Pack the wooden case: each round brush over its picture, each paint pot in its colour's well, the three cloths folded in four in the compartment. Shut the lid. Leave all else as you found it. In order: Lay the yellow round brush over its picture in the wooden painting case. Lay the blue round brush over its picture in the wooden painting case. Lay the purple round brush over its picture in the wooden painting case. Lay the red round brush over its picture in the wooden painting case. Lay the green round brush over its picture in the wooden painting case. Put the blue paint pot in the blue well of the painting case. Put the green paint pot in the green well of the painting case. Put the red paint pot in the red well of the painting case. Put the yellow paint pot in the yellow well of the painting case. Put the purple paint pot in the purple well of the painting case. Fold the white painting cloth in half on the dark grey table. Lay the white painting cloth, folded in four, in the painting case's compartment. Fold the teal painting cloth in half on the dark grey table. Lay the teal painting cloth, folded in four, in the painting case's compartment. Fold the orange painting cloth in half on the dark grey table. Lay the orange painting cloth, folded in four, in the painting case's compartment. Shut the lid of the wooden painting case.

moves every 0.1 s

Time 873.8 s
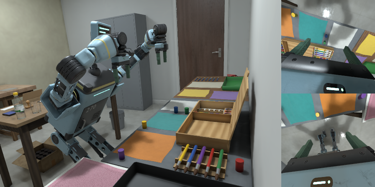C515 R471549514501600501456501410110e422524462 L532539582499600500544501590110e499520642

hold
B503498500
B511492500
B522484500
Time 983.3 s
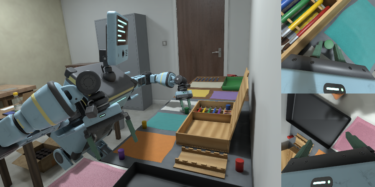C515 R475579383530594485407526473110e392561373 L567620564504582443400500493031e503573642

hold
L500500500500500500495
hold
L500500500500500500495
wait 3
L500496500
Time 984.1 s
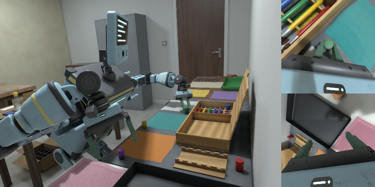C515 R475579383530594485407526473110e392561373 L567620564504582443400500492028e503573642

L500490500
L500482500
L500474500
L501464499
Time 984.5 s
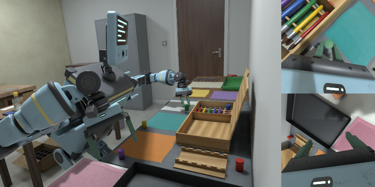C515 R475579383530594485407526473110e392561373 L567612565504582443400500492027e503572642

L504458497
L513464489
L522473479500501500500
L530486472
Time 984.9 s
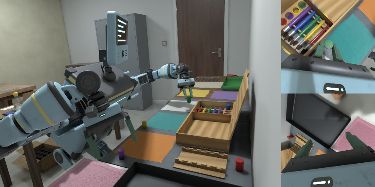C515 R475579383530594485407526473110e392561373 L572597560504582443400500493027e511568637

L534495470500501500500e535483475
L535499469e534484473
L535500469e532485471
L535500469500501499500
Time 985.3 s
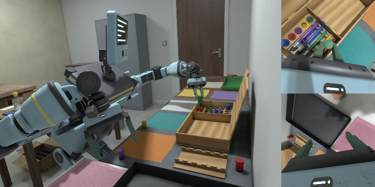C515 R475579383530594485407526473110e392561373 L587595545502582443400499494027e526561625

L535499469
L535501469
L535503469500500500500
L533507468
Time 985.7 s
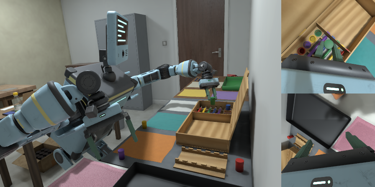C515 R475579383530594485407526473110e392561373 L602596531502582443400499496027e539558607

L531511469
L527518474500500499500e518504463
L521524480e513506470
L512525490
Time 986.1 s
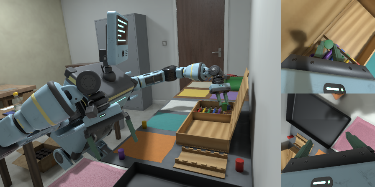C515 R476579383530594485407526473110e392561373 L613603519502582443400499496027e546560591

L504523497
L500516500
L499510500
hold
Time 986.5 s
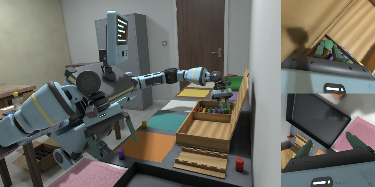C515 R475579383530594485407526473110e392561373 L614611518502582443400500496027e547563590

hold
hold
hold
L500501500
L500502500
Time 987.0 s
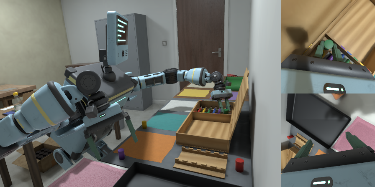C515 R475579383530594485407526473110e392561373 L614611518502582443400500496027e547563590

L501504499
L501504499
L500505499
L500504499
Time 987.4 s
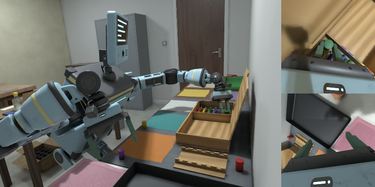C515 R475579383530594485407526473110e392561373 L614613517502582443400500496027e547564589

L500503500
L500502500
hold
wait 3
L500501499
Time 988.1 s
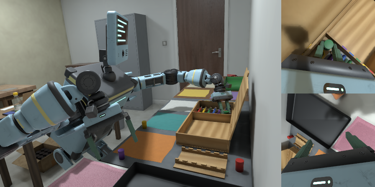C515 R475579383530594485407526473110e392561373 L614614517502582443400500496027e547565589

L499503499
L499503500
L500503501
L500503500
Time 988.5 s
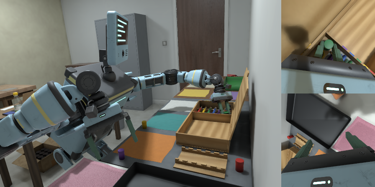C515 R475579383530594485407526473110e392561373 L614615517502582443400500496027e547565589

L500503499
L500502500
L500502500
L500503500
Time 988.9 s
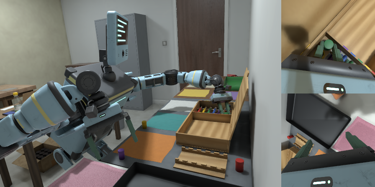C515 R475579383530594485407526473110e392561373 L614616517502582443400500496027e547566589

L500503500
L500503500
L500503500
L500503500
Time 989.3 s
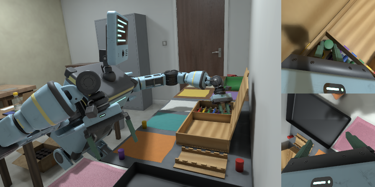C515 R475579383530594485407526473110e392561373 L614617517502582443400500496027e547566589

L500502500
L500502500
L500503500
L500500500
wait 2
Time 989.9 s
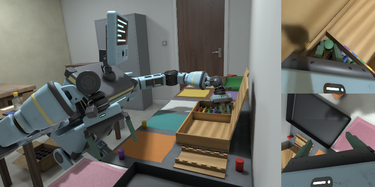C515 R475579383530594485407526473110e392561373 L614618517502582443400500496027e547567589

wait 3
L500500500500500500510
L500500500500500500506
hold
hold
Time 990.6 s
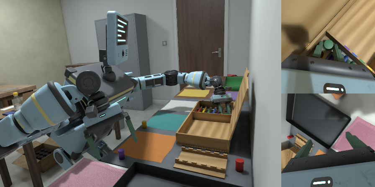C515 R475579383530594485407526473110e392561373 L614618517502582443400500496033e547567589

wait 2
L500496501
L500491502
L500482504
L499475505
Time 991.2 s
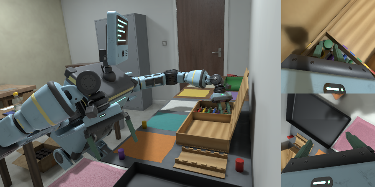C515 R476579383530594485407526473110e392561373 L614614518502582443400500496033e547565590

L496465503
L492462499500498501500
L486472486498493500500
L480485473497488499500
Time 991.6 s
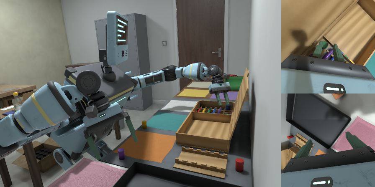C515 R475579383530594485407526473110e392561373 L610600517505581442400500491033e545559594

L475493466496486498500e492488514
L473495463496486498500
L473496462496486499500
L474496461496486499500
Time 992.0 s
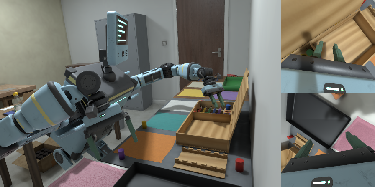C515 R475579383530594485407526473110e392561373 L600597504518578440404501473033e543554597

L476497460496487499500
L477498460497488500500e503480479
L478499459497489500500
L480499458497491499500
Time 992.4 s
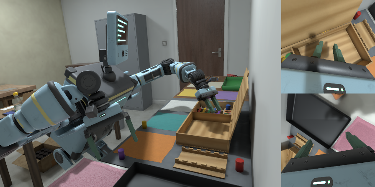C515 R475579383530594485407526473110e392561373 L587596484531575441412500453033e544546588

L482501457498493500500
L483502456499494500500e505489459
L485503456499495499500e503490457
L486503456499495499500e502495457
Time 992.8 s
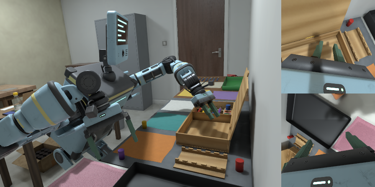C515 R476579383530594485407526473110e392561373 L579597465537573443416500445033e545541571

L487503455499495499500e500497455
L487503455499495499500e498499454
L486503456499495500500e496502454
L486504455499495500500e493503453
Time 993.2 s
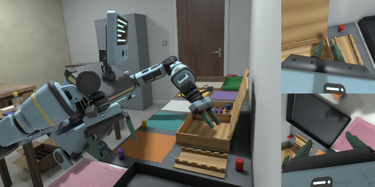C515 R475579383530594485407526473110e392561373 L572599446542573445421500439033e544541551

L488504455499495499500e490504452
L491507456499494499500e488508454
L500513458499496499500e489518456
L509520462e489523461
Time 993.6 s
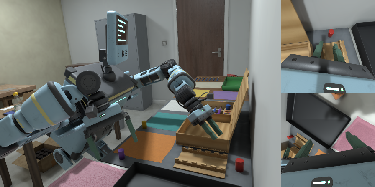C515 R475579383530594485407526473110e392561373 L568602426547572448426500433033e538545530

L514520472e492524472
L515518482e495523480
L513513491e497516489
L508508495
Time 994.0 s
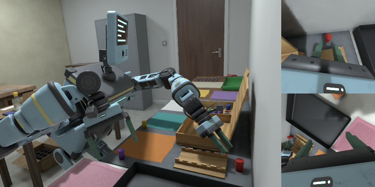C515 R475579383530594485407526473110e392561373 L574610417547572448426500433033e535555520

L504502498
L501501499
hold
hold
